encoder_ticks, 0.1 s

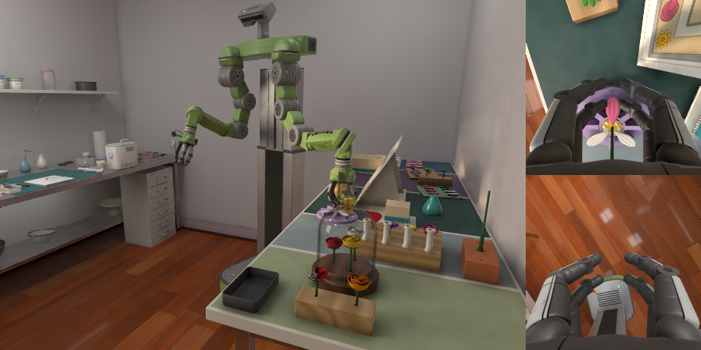R joints 0 -37 43 109 142 115 -116, 421 -197 115, 37 0 -93, -20 -98 -8, 31, tips 18 -24 146, 18 23 147, -18 23 147, -18 -23 147. L joints 69 8 31 61 43 -127 -94, 234 626 34, -5 -2 -100, -36 93 0, 16, tips 18 16 146, 18 -16 146, -18 -16 146, -18 16 146. Torso joints 811. Base. Camera 1381 1305 437, -70 -68 -22, -69 72 1
2050,1632,2539,3287,3665,3352,729,31,18,-24,146,18,23,147,-18,23,147,-18,-23,147,2833,2137,2400,2738,2532,606,982,16,18,16,146,18,-16,146,-18,-16,146,-18,16,146,811,0,0,2048

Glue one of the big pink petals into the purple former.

2050,1632,2539,3287,3665,3352,729,32,18,-24,146,18,24,147,-18,24,147,-18,-24,147,2832,2136,2400,2740,2532,607,982,20,18,19,146,18,-20,146,-18,-6,141,-18,6,141,811,0,0,2048
